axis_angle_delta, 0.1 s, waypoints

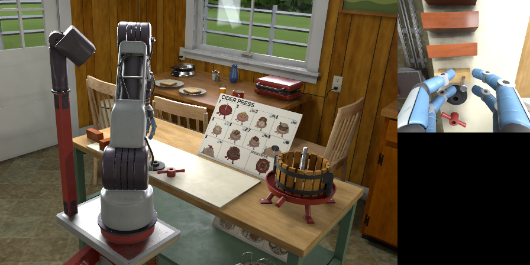R 734 407 107, 0 1 -100, 100 1 0, 30, tips 18 -23 147, 18 23 147, -18 23 146, -18 -23 146. Base. Camera -370 -794 759, 73 59 -36, 64 -77 4

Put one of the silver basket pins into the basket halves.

position: 0.0 0.0 -0.9; rotation: 0.66 -0.74 0.14 0.1; gripper: 3.0; thumb: 0.0 0.0 0.0; index: 0.0 0.0 0.0; middle: 0.0 0.0 0.0; ring: 0.0 0.0 0.0
base: 0.0 0.0 0.0
